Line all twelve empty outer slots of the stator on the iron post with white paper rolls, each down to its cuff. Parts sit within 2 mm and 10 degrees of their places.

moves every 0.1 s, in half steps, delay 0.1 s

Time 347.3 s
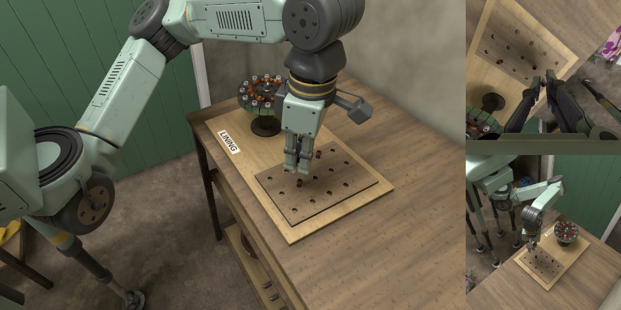C547 R523590337500600499456500410010e456557394

R497452588
R497456593
R496462596
R497476593
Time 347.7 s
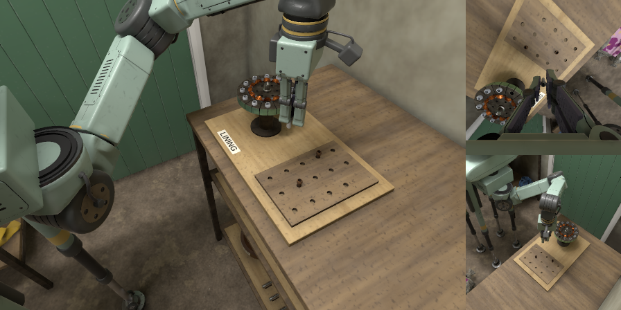C547 R522579357500600499456500410010e449557397

R497490582
R498508561
R500522537e479500507
R500526517e479490501
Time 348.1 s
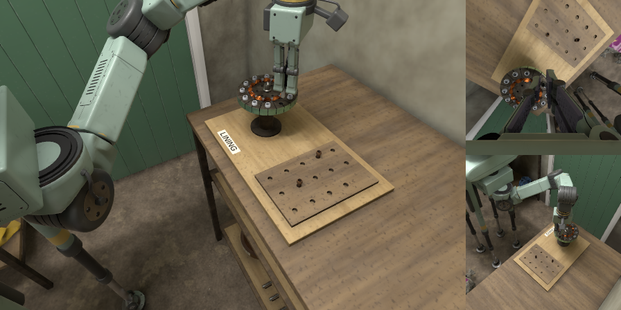C547 R521579372500600499456499410010e444558399

R499518504e484488498
R500512500
R501506499
hold
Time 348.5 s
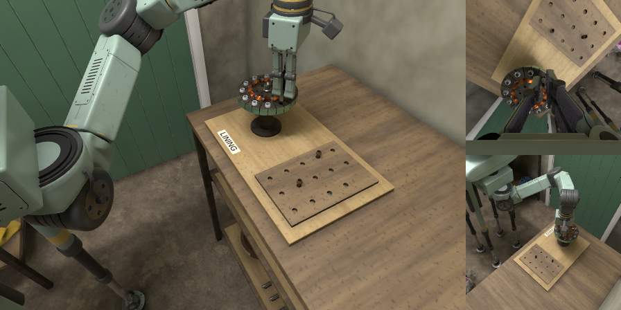C547 R521582374500600500456500410010e442557399

hold
R500500500
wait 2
R500510500
R500518500
R500524500
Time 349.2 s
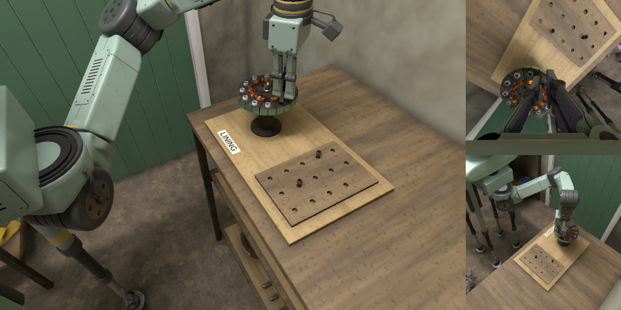C547 R521584374500600500456500410010e442558399

R500526500
R500520500
R500512500500498500504
R500506500
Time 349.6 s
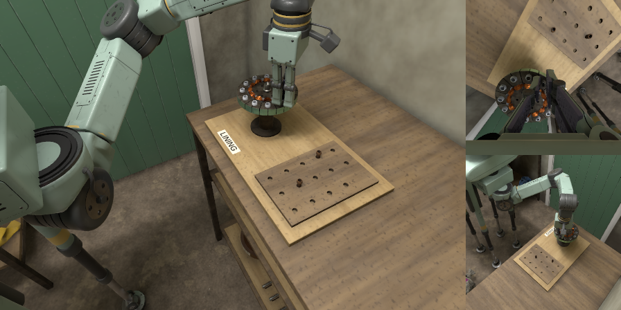C547 R521588374500600500456500410010e441560400

R500502500500500500500
hold
hold
R500500500
hold
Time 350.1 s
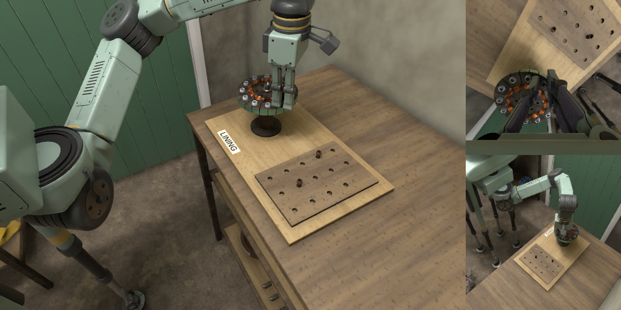C547 R521589374500600500456500410014e441560401

hold
R500488500
R500476500500500500540
R500472500500500500540
R497472503500500500540
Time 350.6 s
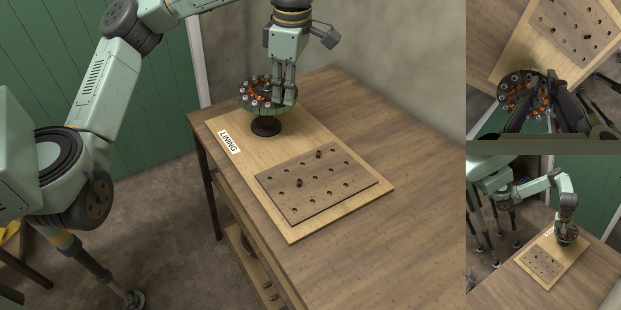C547 R521585374500600500456500410018e442558399

R494466508500500500540
R491460514500500500540
R487460518500500500540
R483464523500500500540
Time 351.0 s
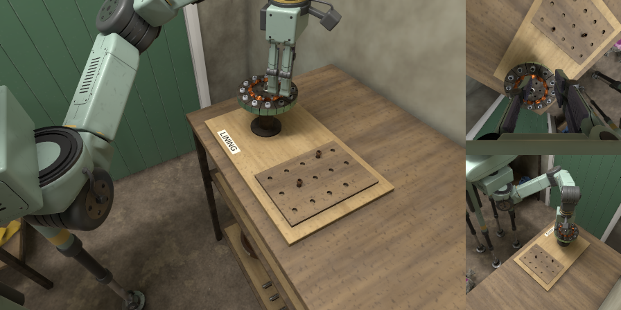C547 R519577376500600500456500410050e441555398

R481470527501500501540
R480470531500500500540e480482494
R479474532500500500540e473478493
R477478531500500500540e470478493
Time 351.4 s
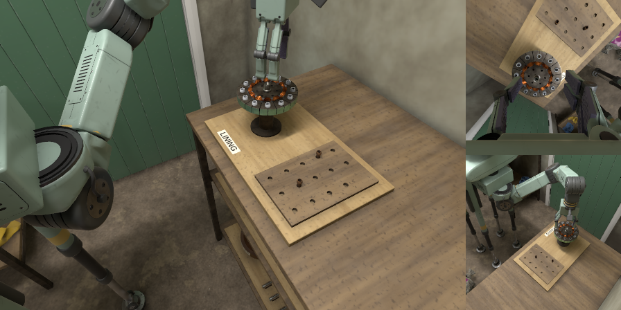C547 R515570383500600500456500410086e436552397

R481484527500500500534e476482493
R484488524e479488496
R489494517e486492497
R491496511
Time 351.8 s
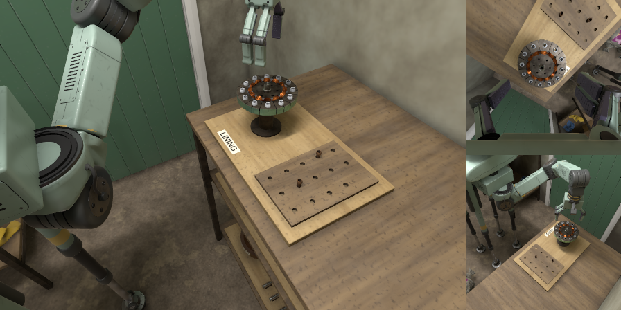C547 R511568388501600500456500410119e432549396

hold
hold
R500500500
hold
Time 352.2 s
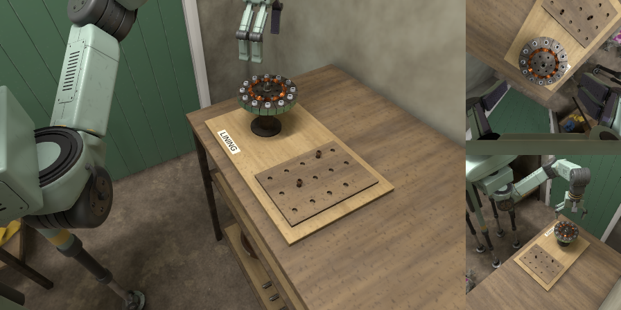C547 R511567388500600500456500410120e431549396

hold
hold
hold
hold
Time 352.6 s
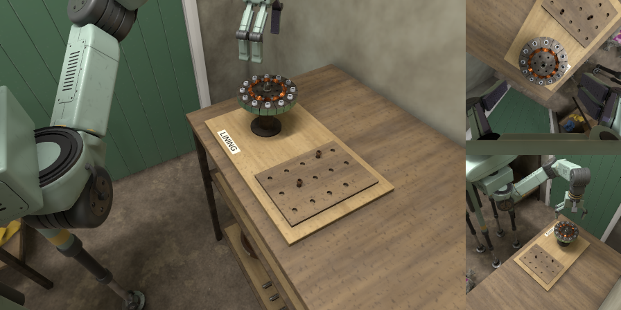C547 R511567388500600500456500410120e431549396

hold
hold
hold
hold
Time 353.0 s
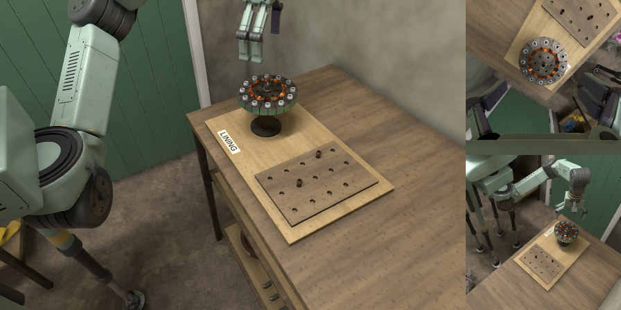C547 R511567388500600500456500410120e431549396

done
